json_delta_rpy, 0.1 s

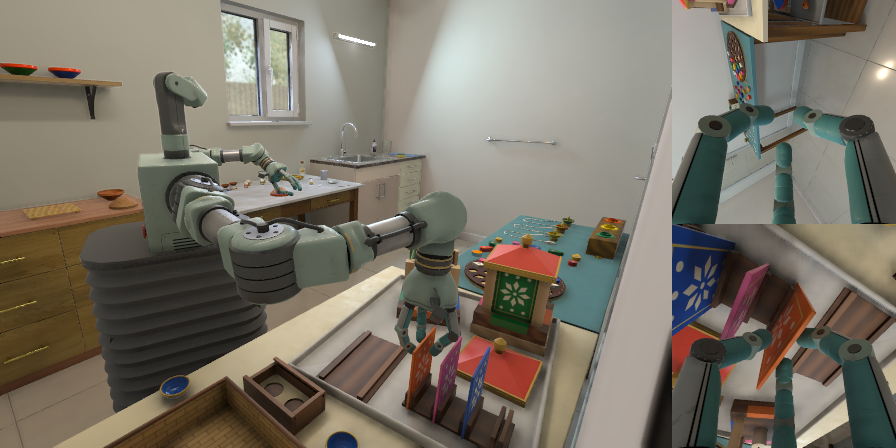R 359 -600 126, -1 2 -100, -43 90 2, 27, tips 0 -22 147, 19 11 147, -19 11 147. L 479 358 220, 44 -70 -57, -66 17 -73, 32, tips 0 19 146, 17 -10 146, -29 -17 146. Base. Camera -38 -1010 521, 44 85 -30, 89 -46 1

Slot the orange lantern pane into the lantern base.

{"right": {"grip": 0.12}}
